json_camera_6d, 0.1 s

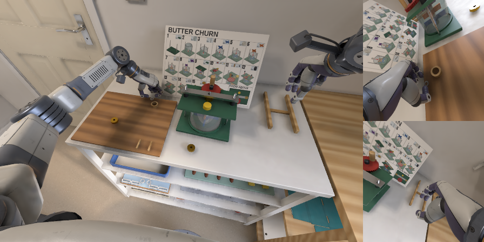R 317 -79 452, 0 64 77, 28 -74 61, 36, tips 15 22 124, 23 72 126, 6 72 125, -10 41 66, -21 39 59. L -139 -112 755, 0 64 77, -99 8 -7, 14, tips 17 -26 107, 18 -68 108, 6 -44 74, -10 -41 66, -21 -39 60. Base. Head 12 51. Camera 531, 0 -64 -77
{"right": {"position": [0.317, -0.079, 0.452], "rotation": [-0.959, -0.221, 0.180, 0.285, -0.740, 0.610], "gripper": 0.036, "thumb": [0.015, 0.022, 0.124], "index": [0.023, 0.072, 0.126], "middle": [0.006, 0.072, 0.125], "ring": [-0.010, 0.041, 0.066], "little": [-0.021, 0.039, 0.059]}, "left": {"position": [-0.139, -0.112, 0.755], "rotation": [0.105, 0.767, -0.633, -0.994, 0.080, -0.068], "gripper": 0.014, "thumb": [0.017, -0.026, 0.107], "index": [0.018, -0.068, 0.108], "middle": [0.006, -0.044, 0.074], "ring": [-0.010, -0.041, 0.066], "little": [-0.021, -0.039, 0.060]}, "base": [0.000, 0.000, 0.000], "head": [0.208, 0.882]}

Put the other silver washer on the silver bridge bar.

{"right": {"position": [0.317, -0.079, 0.452], "rotation": [-0.959, -0.221, 0.179, 0.285, -0.740, 0.610], "gripper": 0.036, "thumb": [0.015, 0.022, 0.124], "index": [0.023, 0.072, 0.125], "middle": [0.006, 0.072, 0.125], "ring": [-0.010, 0.041, 0.066], "little": [-0.021, 0.039, 0.059]}, "left": {"position": [-0.139, -0.107, 0.761], "rotation": [0.106, 0.767, -0.632, -0.994, 0.080, -0.070], "gripper": 0.014, "thumb": [0.017, -0.026, 0.107], "index": [0.018, -0.068, 0.108], "middle": [0.006, -0.044, 0.074], "ring": [-0.010, -0.041, 0.066], "little": [-0.021, -0.039, 0.060]}, "base": [0.000, 0.000, 0.000], "head": [0.208, 0.882]}
